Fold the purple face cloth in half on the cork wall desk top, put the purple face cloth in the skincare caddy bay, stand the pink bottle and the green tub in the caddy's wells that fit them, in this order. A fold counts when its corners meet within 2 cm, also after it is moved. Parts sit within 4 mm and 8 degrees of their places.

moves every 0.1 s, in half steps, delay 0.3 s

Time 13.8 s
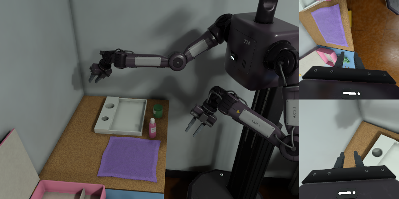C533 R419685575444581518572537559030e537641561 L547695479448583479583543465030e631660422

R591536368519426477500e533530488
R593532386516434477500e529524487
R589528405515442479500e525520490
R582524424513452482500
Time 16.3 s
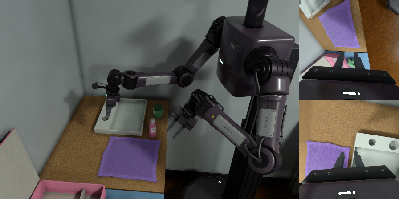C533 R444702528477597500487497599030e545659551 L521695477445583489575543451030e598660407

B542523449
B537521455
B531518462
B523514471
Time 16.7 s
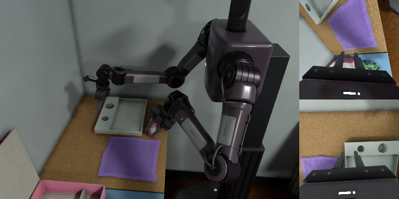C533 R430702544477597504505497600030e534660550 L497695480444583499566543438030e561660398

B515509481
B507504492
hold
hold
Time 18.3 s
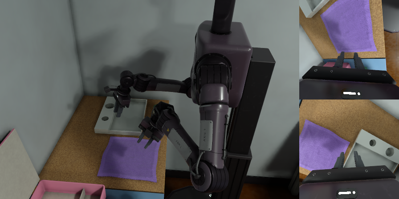C533 R460704525472596498451488587030e558675549 L493707471458591504580539454030e547657386

R618538483509442501500 L535534465508478486500
R616544498509444501500 L534532464508480486500
R610546511510448499500 L531530465510480487500
R604544517509452501500 L529528468507482488500
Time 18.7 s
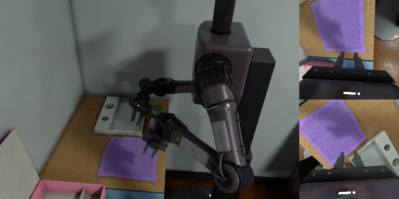C533 R486710515472596492420481557030e579675554 L500715463468594506590533471030e565654385

R583536514507462500500 L520522475506486490500
R558526510506474499500 L516516482504490493500
R529514506501486498500 L508508491502494497500e522498521
L500502496
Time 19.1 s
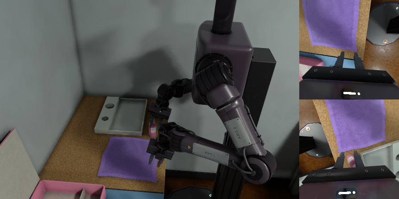C533 R509720517475596489405478521030e601668565 L507721455476597508596525486030e586653394

R501500498500500500500
hold
hold
hold
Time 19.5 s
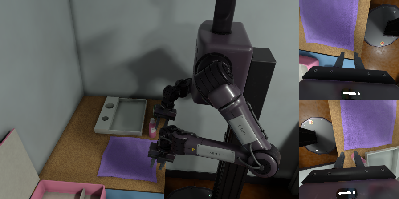C533 R515722518477597488403478512030e606665568 L508723454478597509597523491030e593653400

hold
R499500502
R496500502 L500498500
hold
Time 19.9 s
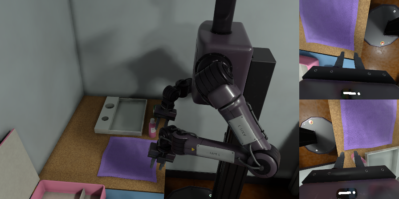C533 R515722518477597488403478512030e606664569 L508723454478597509597523491030e593653400

hold
R501516498508500495500 L502514501498500496500
R500534496515502491500 L502532501495500492500
R499550497521502485500 L499552502492500486500
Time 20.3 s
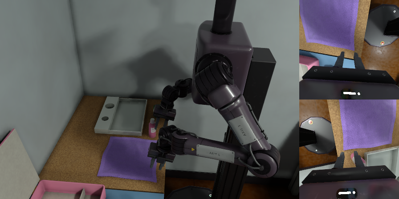C533 R514723519477597488403478512030e606665568 L508723454478597509597523490030e593653400

R500564496528502482500 L497564501492500483500
R500564496527502483500 L498564499492500486500
R501554498520502486500 L501556498493500489500
R503538495510500492500 L501540498
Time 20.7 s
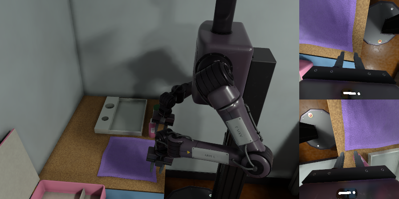C533 R514732518486599501402486511030e595668573 L508732454486599505598515490030e589658404

R504526498504500498500 L503526499
R504520500 L504520500
R502516501500500500500 L502516501
L502508501
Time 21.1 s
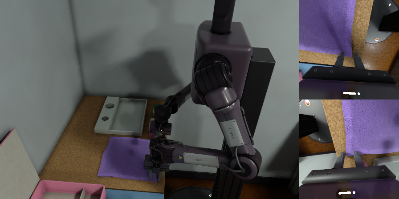C533 R514743517494599515401493510030e581671572 L507743453493600501599507489030e583663406

R502508501
L502508501
hold
R500508500500500500470 L502508501500500500470
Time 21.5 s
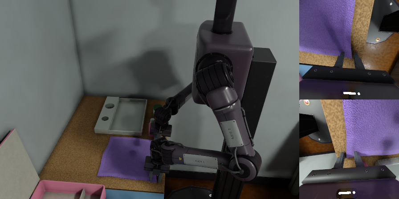C533 R514744517494599515401493510030e580672571 L507745453492600501599508489030e581663405

R497506501 L497506501
R492504502 L493504503
R489504503 L489504503
R493504503 L494504501
L495510497
L498510496
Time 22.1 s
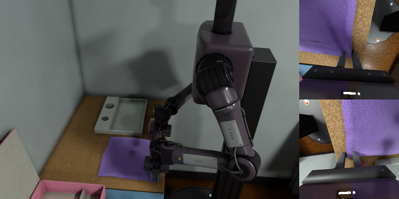C533 R513744517494599515401492510016e579672571 L506745454492600501599508489014e580663405

hold
hold
R487486502494500501500 L488490497499498502500
R474462505486500503500 L475466499501498506500
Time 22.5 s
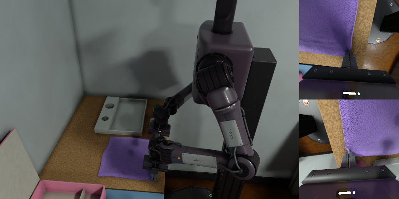C533 R512744517494599515401492510002e579672570 L506744454492600501599508489002e580664407

R456438506482500506500 L455442505502500508500
R445426509481498507500 L444424508502500508500
R433428513486498508500 L429424508500500507500
R422438516491500506500 L421436510499500506500
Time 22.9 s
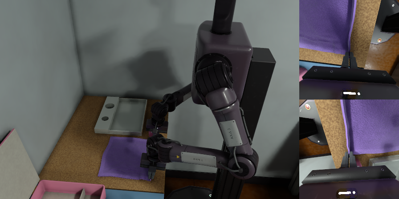C533 R508739518493599508401492510002e583673568 L501739454490599502599510490002e581665408

R409452514496500507500 L411452511
R404470514498500503500 L405470510499500502500
R402492515 L402492510
R404514514501500498500 L403514509500500500500
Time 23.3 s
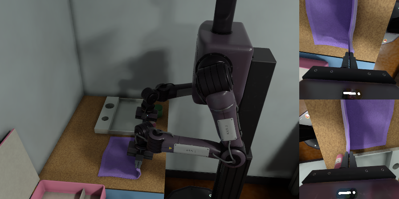C533 R492724520487599498401488511002e584675553 L485724457485599502598515490002e578671427

R412534514502500497500 L410534508499500497500
R417550513502500492500 L418550508499500494500
R426560513504500490500 L425560508498500492500
R433564513504502490500 L433564506498500487500
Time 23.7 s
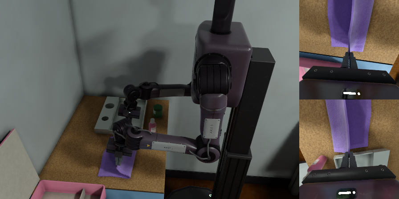C533 R469724523489599497401489510002e566676546 L463724459486599502598514490002e558676436

R452558510504502490500 L451558503497500486500
R471546508502500492500 L469544500497500489500
R489524507 L489524498499498494500
R501506506 L502506497498498499500
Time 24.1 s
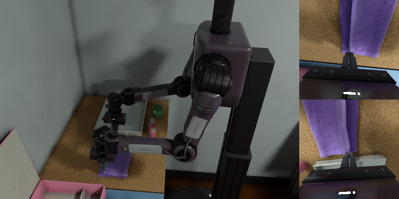C533 R453737525497600499401497511002e545671545 L446737461495600501599505489002e536674436

L507500497
R507502504501500498500
R502502504
hold
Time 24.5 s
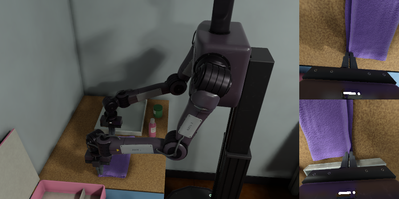C533 R450742526499600499401499510002e537667545 L443742461499600500599501490002e527672436

hold
R509500501502502501530 L511500493500500500530
R510500499 L516500489
R504498500501500498500 L510498492498500499500
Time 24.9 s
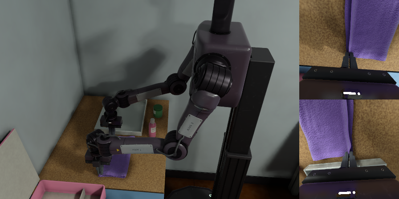C533 R450742526500600499401500510002e537667544 L443742461499600500599501490002e527671436

R494496506 L499496494
R483498508 L482498498
R477500511 L473500498
R474494512 L473494498
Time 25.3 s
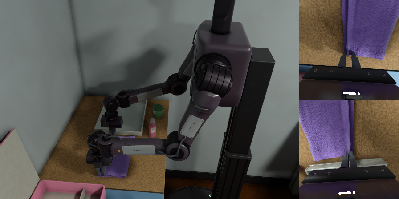C533 R450742526500600500401500511010e537667544 L444742460499600500599501490023e529672435

R480484509 L480486497
R498472503 L497474498
R510466499 L510466499
R512478500 L511476502
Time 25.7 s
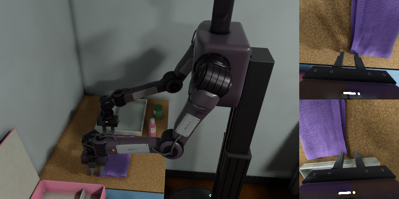C533 R444741528500600500401500511032e531664545 L438741459500600500599500490032e523670436

hold
hold
hold
hold
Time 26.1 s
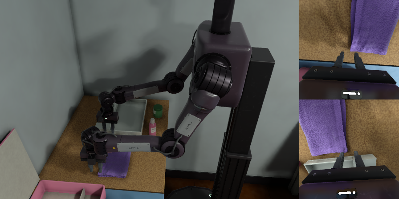C533 R445736528500600500401500511032e533665544 L439736459499600500599501489032e524670437

hold
R506496499 L506496499
R506496499
L504498500
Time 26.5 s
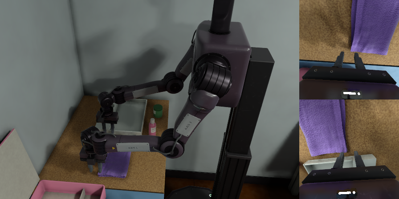C533 R445736528500600500401500511032e533665544 L439736459500600500599500490032e524670437

hold
hold
hold
R515508491498498492504 L514508508499498490504
R527520483497498482500 L524520515497498482500
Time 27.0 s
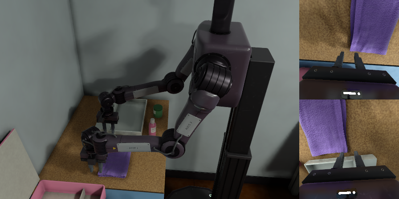C533 R445736527500600500401500511032e533665544 L439736459500600500599500490032e525670437

R524528484499498483500 L522528514498498485500
R515528491499498490500 L515528509499498490500
R510524495499500494500 L510524504499500494500
R506518499 L504518500
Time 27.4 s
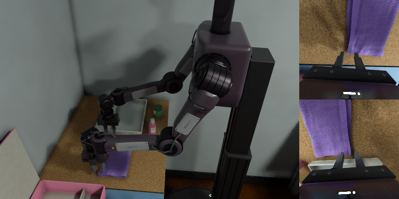C533 R449739525509600499401509510032e531664543 L442739461508600499599492491035e522670439

L503510499500500500500
hold
hold
R507504500500500500464 L509504501500500500464
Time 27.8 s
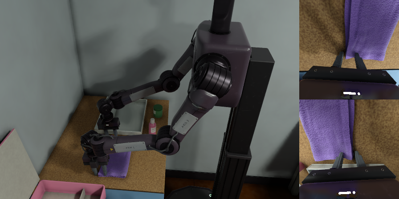C533 R450744524512599498401512509036e528661542 L443744462512599498599488491036e520668439

R513504498 L516504501
R517502499 L522504499
R519502500 L523504497
hold
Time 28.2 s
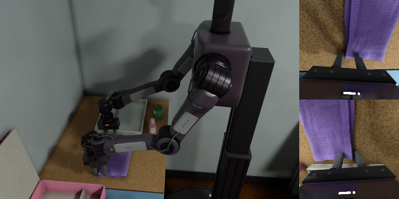C533 R450744524512599498401512509036e527661542 L444744462512599498599488491036e520668439

L507504500
hold
hold
R499506502
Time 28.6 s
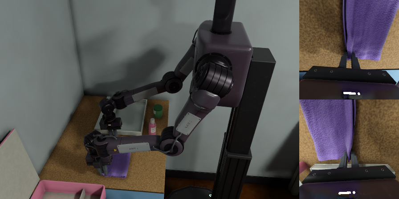C533 R453744524512599498401513509006e530663542 L447744461512599498599488491008e523670439

L501506498
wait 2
R504486500502500508500 L507486500500500507500
R512462500502500515500 L514464499502500515500
R527436498504498521500 L529438499503500523500
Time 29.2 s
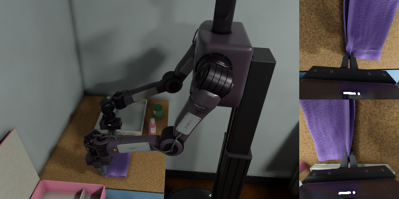C533 R453744524513599498401513509005e530663542 L447744462512599498599488491004e523670439

R540416496503498525500 L540416496502500527500
R551408496504500528500 L550406495502500527500
R554406496503500530500 L556404497504500528500
R557410495501500529500 L559408496505500526500
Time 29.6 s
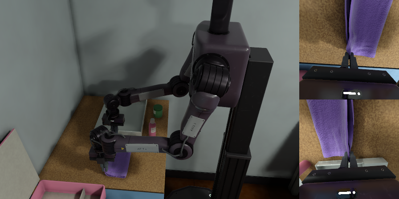C533 R456734523500600500400500509005e541669543 L450734461499600500600501491004e533674439

R560412497500500526500 L560412497503500525500
R563414508500500526500e575502558 L563416508504500524500e586492478
R564420523503500525500e572496570 L563420524507500523500e575488466
R554442554506500518500e566492550 L550440556508502517500
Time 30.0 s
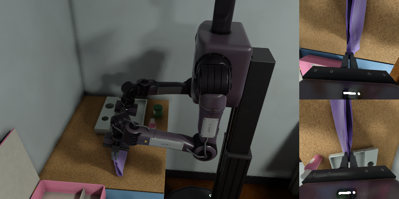C533 R468714522479598502403479509005e561675549 L463714460479598503597521492004e555676439

R534468589507500507500e562494514 L532468590509502508500
R518488608507502500500 L518490608509502501500
R511498612508502498500 L512500611508502498500
R510500614510502499500 L511502612510502499500
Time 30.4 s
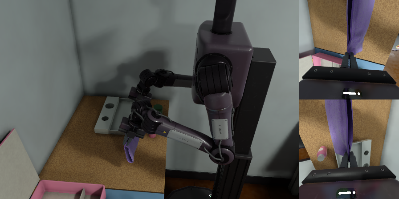C533 R481699531465594504407465508005e577675560 L475699469466594508593535493004e570674433

R514498614511502497500 L514500612510502499500
R515498613511502497500 L515500613510502499500
R515500613508502498500 L514500614510502499500
R514500612508502498500 L511500612510502499500
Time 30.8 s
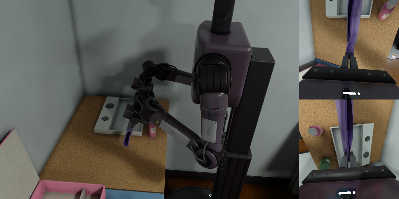C533 R483699556467594510406467507005e587674553 L478699494467593514594534494004e558676429

R512498611511502497500 L511500612510502499500
R512498611511502497500 L511500612510502499500
R512498606509502496500 L511498608510502499500
R510498586508502498500 L509498588508502498500
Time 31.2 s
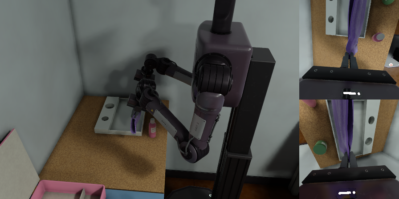C533 R486699581471594516405469507005e584675544 L481699519469593521594533495004e544676436

R509498562506500499500 L506498562506500499500
R506498532 L505496534504500500500
R503496507503500499500 L502496508
hold
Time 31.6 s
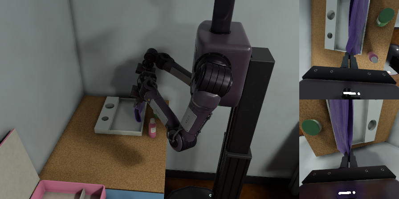C533 R488699603473594522404471506005e576676545 L483700541471592526595531495004e534673447

R502498497502500501500
hold
hold
R501498498
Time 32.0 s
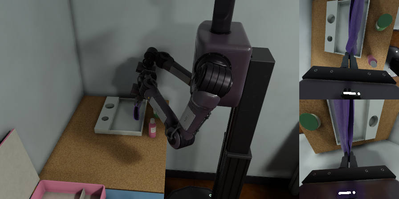C533 R488699605474594523404472506005e574676546 L483699544471592527595532495004e533672450

hold
R498498496 L499500494
hold
hold
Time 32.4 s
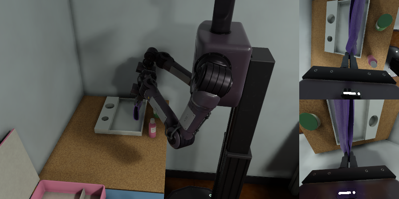C533 R488699605474594523404472506005e575676546 L483699544471592527595531495004e533672450

hold
hold
hold
L501498498
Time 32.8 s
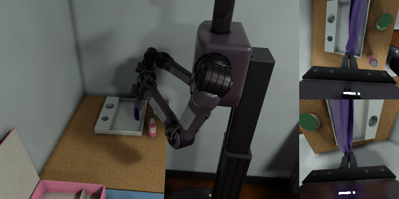C533 R488699605474594523404472506005e574676547 L482700543471592527595531495004e533672449

R504508498499500497500 L501510498497500501500
R505530496499500490500 L504530498494498499500
R501554498501500484500 L501552498490498496500
R493574500499502478500 L494572499486498496500
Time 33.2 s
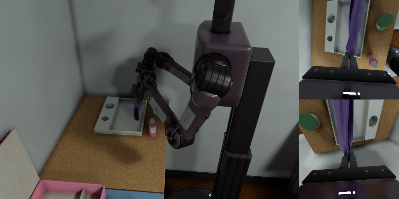C533 R488700605474594523404472506005e574676547 L482700544471592527595531495004e533672449

R478578501497502477500 L478578501488498497500
R461572502497502482500 L461574502494500499500
R448566501499502486500 L448568501500500500500
R441562501500500488500 L441562501503500502500
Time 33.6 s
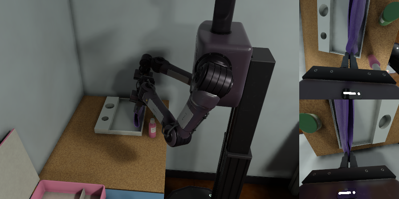C533 R487713605487597522401485507005e575676555 L481713544473595518596528494004e529671451

R440558503498500492500 L440558503507502504500
R440558503499500494500 L440558503511502505500
R447552503499500497500 L445552501514500504500
R460540501 L457540502512500503500
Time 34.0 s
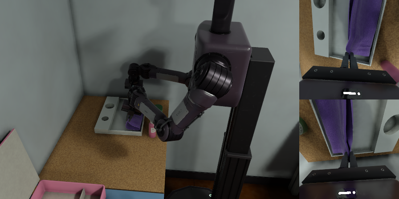C533 R474729606498598521400496508005e564673566 L469729545473595517596528494004e522667454

R475524499498500499500 L474524500508502502500
R491508499
L501498498
R505496496501500498500
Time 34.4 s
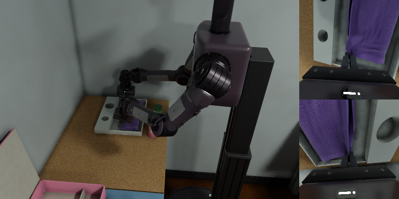C533 R463740607500598520400498508005e550669571 L457740546472593525595530495004e517664456

hold
R501498498
R501498498500500500519 L501500498500500500520
hold
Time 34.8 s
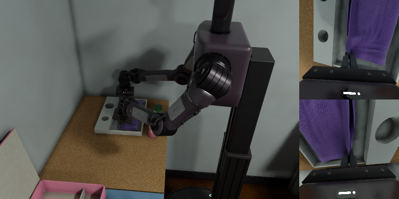C533 R463740607500598520400498509005e548668572 L457740546472592526595531495004e516663457

hold
hold
hold
L502500497
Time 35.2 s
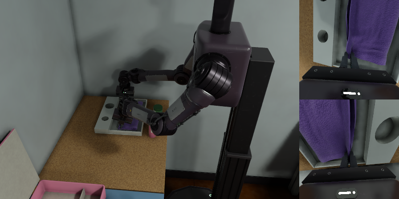C533 R463740607499598520400498509005e548668572 L457741546472592526595530495015e516663457

R501498498
R498498499 L499500497
R494496499 L492500498
R484494499 L484496499
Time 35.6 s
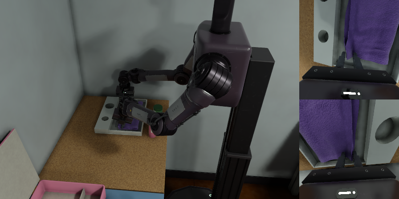C533 R463740607500598520400498509024e548668572 L457740546472592526595531495024e516663457

R481490500 L482492498
R487478499 L487480499
R495464497 L494464499
R507452497 L506452499
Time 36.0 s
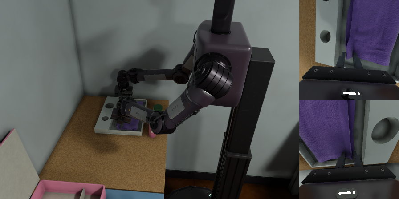C533 R460740608500598520400498509024e546667572 L454740546472592526595531495024e515662458

R511456497501500498500 L509456496
R507474497 L507474497
hold
hold
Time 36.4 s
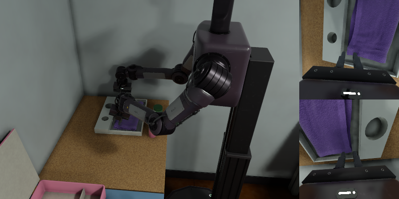C533 R459732608500598520400498509024e546667572 L453732546472592526595531495024e515662457

hold
R510488483500510504540 L511490479
R521476466496520510540 L523484455497500498500
R533464445495528516540 L532478428493498496500
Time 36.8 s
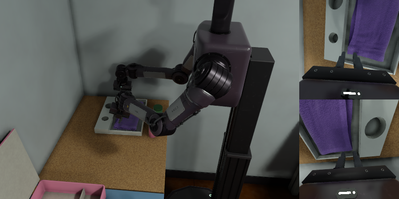C533 R459731608501598520400499508024e546667572 L454731546472592526595531495024e515663456

R539456432493538519540 L540470412493498493500
R544452424492544521535 L545466403493500493500
R546450421491546523500 L546466399491500492500
R546452421491546523500 L547468397490500494500
